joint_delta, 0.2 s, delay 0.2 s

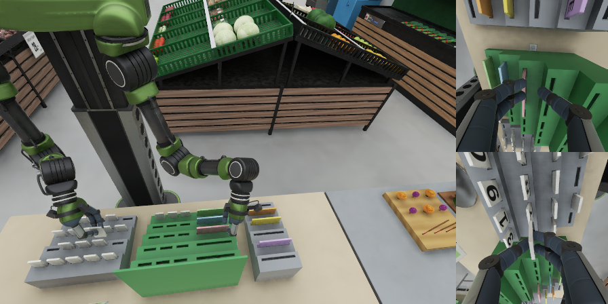R joints -44 -2 128 -21 -82 -137, 411 61 998, 10 25 -96, -99 1 -10, 2, tips 0 -10 145, 12 9 147, -12 9 146. L joints 51 15 110 38 -99 147, 434 517 1003, 3 -18 -98, 100 -1 3, 17, tips 0 17 145, 12 -17 147, -12 -17 147. Torso joints 671. Base. Camera 763 442 1730, -68 11 -72, 10 99 5

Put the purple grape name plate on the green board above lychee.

R377607360441471607498t500507497i500493498m500494498 L549584372542550446501t500500500i500500500m500500500 B500500500
